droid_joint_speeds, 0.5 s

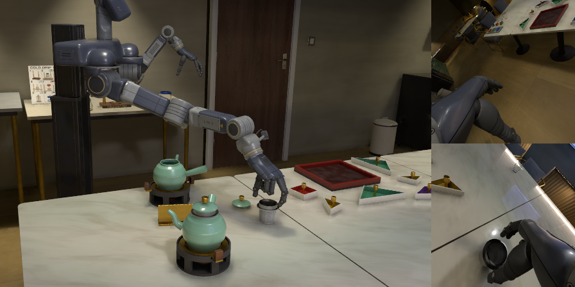R joints 12 74 63 33 -57 -53 -4, 678 -519 81, 0 0 -100, 79 -62 -1, 78, tips 15 -3 125, 24 87 125, 6 93 125, -10 40 66, -21 39 60. L joints 97 79 -38 98 87 -105 -5, 334 489 334, 0 0 -100, -100 0 0, 96, tips 15 12 123, 21 -106 124, 4 -106 125, -13 -107 122, -28 -104 102. Torso joints 505. Base. Camera 533 -1777 606, -2 96 -27, 100 3 3

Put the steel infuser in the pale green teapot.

[0.02, -0.04, -0.01, -0.06, 0.01, 0.06, 0.03, 0.35, 0.000, 0.018, 0.000, 0.000, -0.016, 0.000, 0.000, -0.015, 0.000, 0.000, 0.000, 0.000, 0.000, 0.000, 0.000, 0.00, 0.00, 0.00, 0.00, 0.00, 0.00, 0.00, 0.00, 0.000, 0.000, 0.000, 0.000, 0.000, 0.000, 0.000, 0.000, 0.000, 0.000, 0.000, 0.000, 0.000, 0.000, 0.000, 0.000, 0.000, 0.000, 0.000]
